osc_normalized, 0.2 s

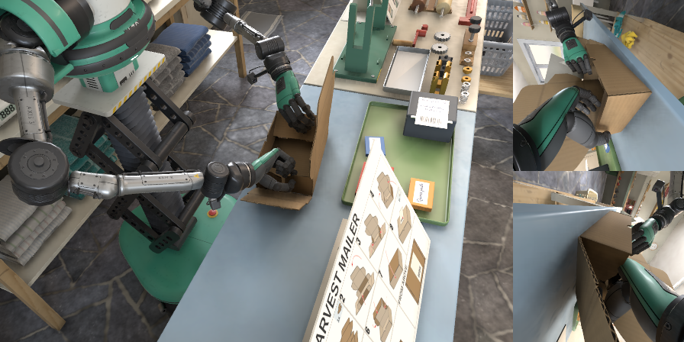R 558 -105 47, 87 20 -44, -23 97 -2, 0, tips 18 39 104, 19 52 109, 6 46 63, -10 43 56, -22 42 51. L 515 95 65, 71 4 -71, -9 99 -4, 52, tips 15 -14 125, 21 -83 126, 4 -79 125, -13 -80 122, -28 -82 110. Base. Camera 778 -721 784, -32 61 -73, 92 39 -9

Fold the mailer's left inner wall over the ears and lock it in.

[0.000, 0.000, 0.000, 0.000, 0.000, 0.000, 0.99, 0.000, 0.000, 0.000, 0.000, 0.000, 0.000, 0.000, 0.000, 0.000, 0.000, 0.000, 0.000, 0.000, 0.000, 0.000, 0.005, 0.003, -0.014, 0.008, -0.004, 0.004, -0.08, 0.000, 0.000, 0.000, 0.005, 0.010, -0.004, 0.000, 0.000, 0.000, 0.000, 0.000, 0.000, 0.000, 0.000, 0.000, 0.000, 0.000, 0.000]
